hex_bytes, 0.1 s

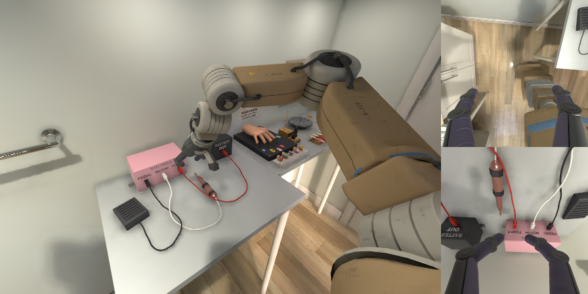R -97 354 486, -34 82 46, -81 0 -59, 36, tips 0 -27 146, 0 26 147. L -408 159 -16, 0 100 0, 74 0 67, 126, tips 0 75 146, 0 -74 147. Base. Head -42 32. Camera 492, 0 53 85, 100 0 0

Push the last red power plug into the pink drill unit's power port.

8057FE7FF800800800B71800800800800800800806800803800800800000800800800800800800800800800800800
